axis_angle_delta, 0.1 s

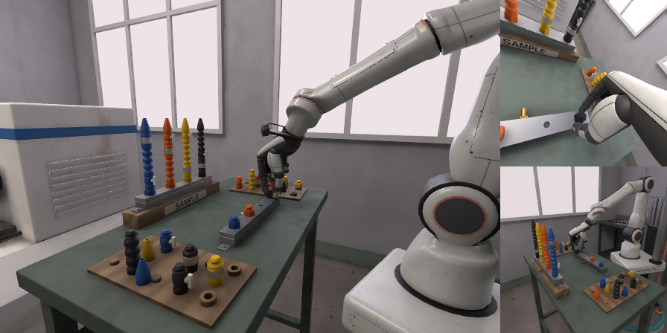R 510 58 874, 0 -1 -100, 97 -26 0, 15, tips 21 38 176, 22 86 179, 9 62 106, -14 57 93, -31 55 84. Base. Camera -11 609 1108, 73 -65 -20, -66 -75 1

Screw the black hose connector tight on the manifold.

position: -0.1 0.0 -0.1; rotation: 0.15 0.96 -0.22 0.2; gripper: 0.7; thumb: 0.1 0.7 -0.2; index: 0.1 -0.7 -0.3; middle: 0.0 0.0 -0.3; ring: 0.0 0.1 -0.2; little: 0.1 0.0 -0.1
base: 0.0 0.0 0.0
